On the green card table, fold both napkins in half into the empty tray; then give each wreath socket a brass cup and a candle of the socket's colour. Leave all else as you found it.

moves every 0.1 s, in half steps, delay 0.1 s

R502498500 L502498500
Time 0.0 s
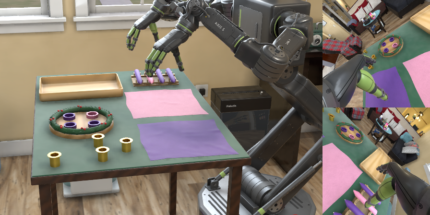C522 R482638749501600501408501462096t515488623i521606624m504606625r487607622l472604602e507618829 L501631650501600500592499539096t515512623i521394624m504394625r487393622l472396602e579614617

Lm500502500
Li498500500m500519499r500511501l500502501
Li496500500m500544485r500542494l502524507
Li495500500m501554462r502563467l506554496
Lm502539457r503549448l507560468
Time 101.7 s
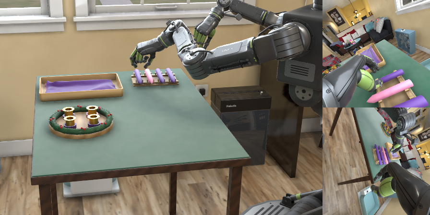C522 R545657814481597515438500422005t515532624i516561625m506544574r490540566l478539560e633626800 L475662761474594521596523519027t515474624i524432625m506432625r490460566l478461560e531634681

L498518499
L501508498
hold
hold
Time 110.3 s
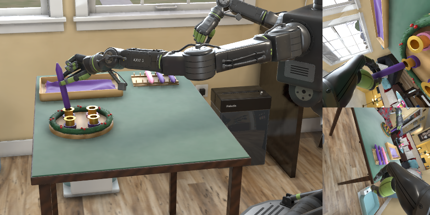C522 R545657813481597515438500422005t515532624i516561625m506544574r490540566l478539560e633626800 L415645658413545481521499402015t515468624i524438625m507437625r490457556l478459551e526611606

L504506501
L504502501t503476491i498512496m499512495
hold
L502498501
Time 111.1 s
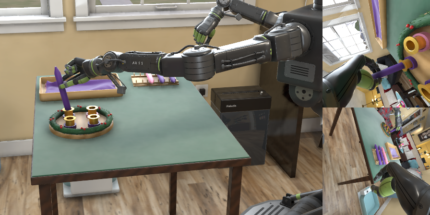C522 R545657814481597515438500422005t515532624i516561625m506544574r490540566l478539560e633626800 L414647658413545481521499402015t515468624i524438625m507437625r490457556l478459551e525612608

L511500499501500511500t504471488i497514495m499514493
L518502497501500517500t505469486i497516494m499516492
L520504499503500518500t504474489i498513495m499513494
L520504499503500518500t504475490
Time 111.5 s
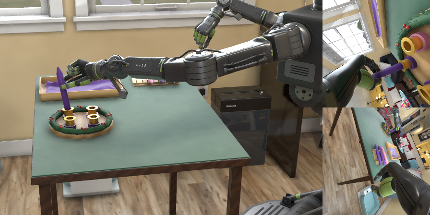C522 R545657813481597515438500422005t515532624i516561625m506544574r490540566l478539560e633626800 L416648658409537481521502402015t515468624i523438625m507437625r490457556l478459551e527614605

L521502497503500518500t504476491i498512496m499512495
L517502496502500515500
L508502497502500510500
L503502500
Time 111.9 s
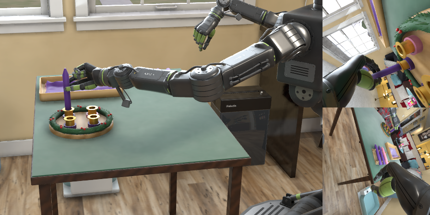C522 R545657813481597515438500422005t515532624i516561625m506544574r490540566l478539560e632626800 L419649658406528482520505402015t515468624i523438625m506437625r490457556l478459551e531624602

hold
Lt504474490i499513495m499513494
Lt504471488i499515495m499515493
Lt505468486i498516494m499516493
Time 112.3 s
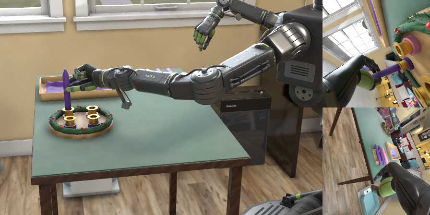C522 R545657814481597515438500422005t515532624i516561625m506544574r490540566l478539560e632626800 L419649658405526482520506402015t515468624i523438625m506437625r490457556l478459551e532626602

L503500500t504474489i498513495m499513494l500499499
L503506500t503477491i498511496m499512495
L503512500
L503514500
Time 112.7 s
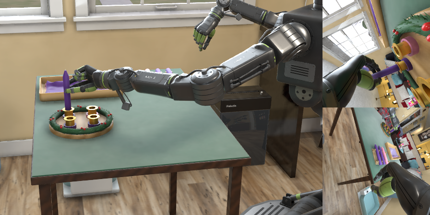C522 R545657813481597515438500422005t515532624i516561625m506544574r490540566l478539560e632626800 L419651658405527482520506402015t515468624i524438625m506437625r490457556l478458550e532627602

L503512500t502486496i499507498m500507497
Lt500497500i500501500m500501500
Lt500502500i500498500m500498500
Lt501503500i500496500m500496500
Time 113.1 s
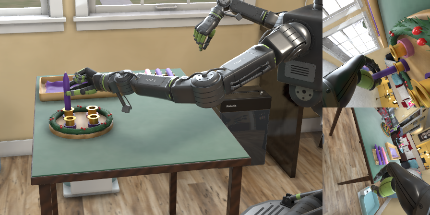C522 R545657814481597515438500422005t515532624i516561625m506544574r490540566l478539560e632626800 L419652658405526482520506402018t514470625i524438625m506436625r490457556l478458550e532629602

L503502500t501507500i500493500m500494500r500501501l500501501
Li500493500r500501502l500501503
Li500497500r500502506l501502506
Lt500501500r500501504l501501503
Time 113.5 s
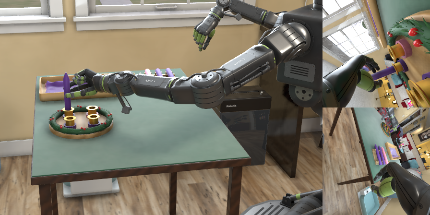C522 R545657813481597515438500422005t515532624i516561625m506544574r490540566l478539560e632626800 L419653658405526482520506402031t515476625i524430625m506430625r490458557l478459552e532630602

L504494501r500501507l501501505
R503498500 L510490501r500501505
L520486504r500501503l501501503
L532480509500498500500r500500501l500500501
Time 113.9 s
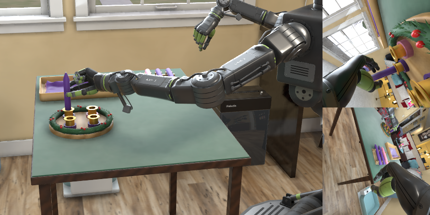C522 R545657813481597515438500422005t515532624i516561625m506544574r490540566l478539560e632626800 L420652658405526482520506402031t514476625i524431625m506430625r490460565l479460558e532629602

L542478521505496497500t501497500m500501500r500500501l500500501
L555478538514490493500t501491498i500502500m500504499r500500499l501500500
L563482555519486490500t501497499i500500501m500501499r500500501l500500501
L566490574528480487500t500502500i500501500m501500500
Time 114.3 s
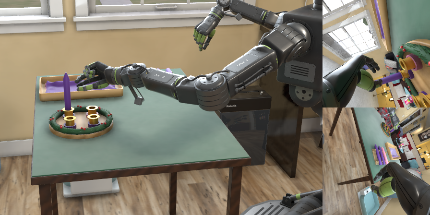C522 R545657813481597515438500422005t515532624i516561625m506544574r490540566l478539560e633626800 L430649664407531479525512404024t515471624i524431625m506432625r490460565l479461559e535630599

L568496586533476484500r500500501
L571498592536474481500
L570496593536474481500
L570498593537474482500
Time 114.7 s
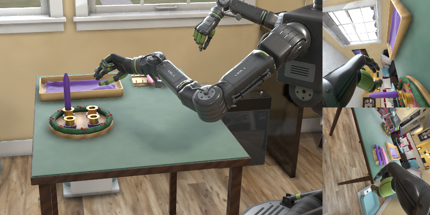C522 R545657814481597515438500422005t515532624i516561625m506544574r490540566l478539560e632626800 L446649683417549474544530415028t515475624i524432625m507431625r490460566l478461560e535643608

L570500590537474482500e501558605
L570500590536474481500
L570500590536476481500
L571500592536476481500
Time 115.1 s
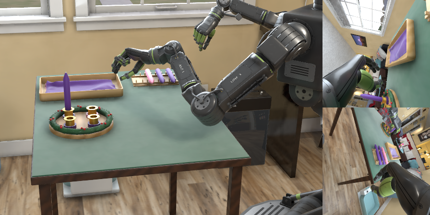C522 R545657814481597515438500422005t515532624i516561625m506544574r490540566l478539560e632626800 L461651703430567475564543436028t515475624i524432625m507431625r490460566l478461560e536656631

L570500590536474481500
L568502589536474481500
L568502589536474481500e531508607
L568502589536474481500e522492594
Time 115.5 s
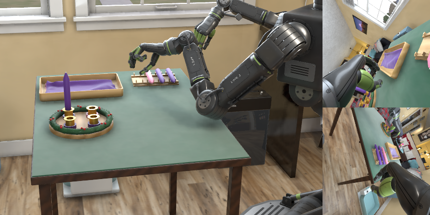C522 R545657814481597515438500422005t515532624i516561625m506544574r490540566l478539560e633626800 L475652721444581483579546459028t515475624i524432625m507431625r490460566l478461560e542663656

L568502589537476482500e523486586
L568502586537476482500e535488587
L568504586537474479500e542486588
L568504586537476479500e527474575
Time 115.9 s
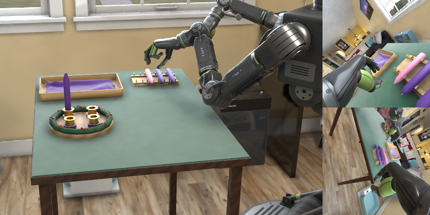C522 R545657814481597515438500422005t515532624i516561625m506544574r490540566l478539560e633626800 L492654743460592500591540492028t515475624i524432625m507431625r490460566l478461560e548661676

L565506581534478482500e508466555
L555514567529480485500e503470540
L543524551525484487500e505480528
L528530532516490490500e501490511
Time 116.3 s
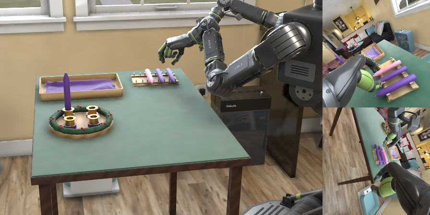C522 R545657814481597515438500422005t515532624i516561625m506544574r490540566l478539560e633626800 L506657761470594516595527516028t515475624i524432625m507431625r490460566l478461560e552655689

L515530516508496494500e496496499
L505524504e492500493
L501514498e492500493
L500506497
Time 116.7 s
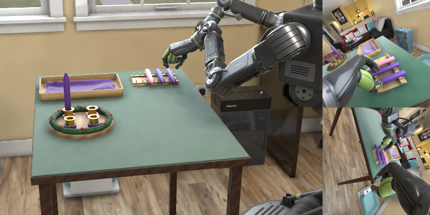C522 R545657814481597515438500422005t515532624i516561625m506544574r490540566l478539560e633626800 L509663765473594520595523520028t515475624i524432625m507431625r490460566l478461560e552654690

hold
hold
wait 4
L498498496
L497498495
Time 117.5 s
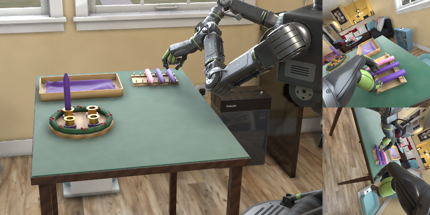C522 R545657814481597515438500422005t515532624i516561625m506544574r490540566l478539560e633626800 L508663765473594520595523520028t515475624i524432625m507431625r490460566l478461560e551654689

hold
hold
hold
Le487492497
L501498498e467476489
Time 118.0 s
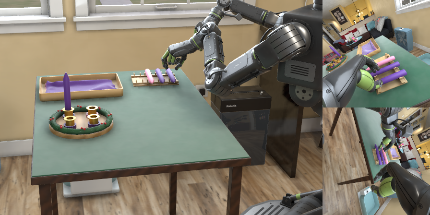C522 R545657814481597515438500422005t515532624i516561625m506544574r490540566l478539560e633626800 L508664764473594520595523520028t515475624i524432625m507431625r490460566l478461560e551654689

Le454462486
Le452456487
Le455454487
Le458450490
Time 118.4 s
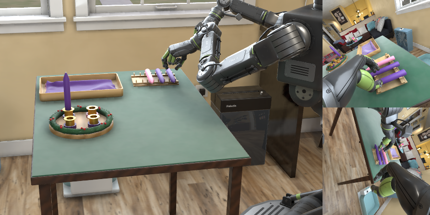C522 R545657814481597515438500422005t515532624i516561625m506544574r490540566l478539560e633626800 L508664764473594520595523520028t515475624i524432625m507431625r490460566l478461560e542647686

L503496497e463446494
Le466444494
L501498498e470442498
Le482458500
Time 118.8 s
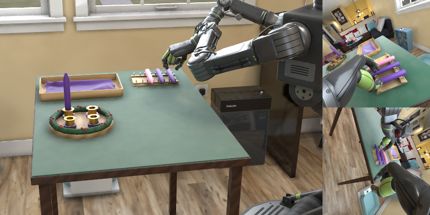C522 R545657814481597515438500422005t515532624i516561625m506544574r490540566l478539560e633626800 L508664764472594520595523520028t515475624i524432625m507431625r490460566l478461560e534636685

hold
hold
L500498497
hold
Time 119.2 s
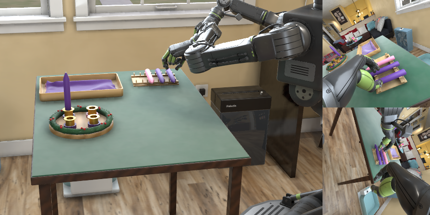C522 R545657814481597515438500422005t515532624i516561625m506544574r490540566l478539560e633626800 L508664764473594520595523521028t515475624i524432625m507431625r490460566l478461560e532631685

hold
L501504498502500501500
L503510497502498501500
L503522497
L501528498502498501500
